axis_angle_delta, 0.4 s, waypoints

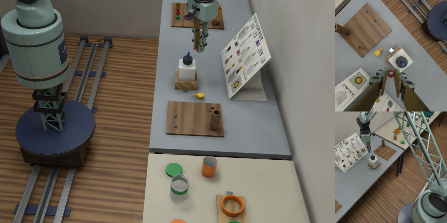R 838 -127 982, 2 0 -100, -64 76 -1, 21. Camera 703 -1637 1946, 0 73 -68, 100 4 4

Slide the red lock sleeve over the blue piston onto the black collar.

position: -4.6 1.1 0.4; rotation: 0.01 0.10 1.00 9.4; gripper: 1.6
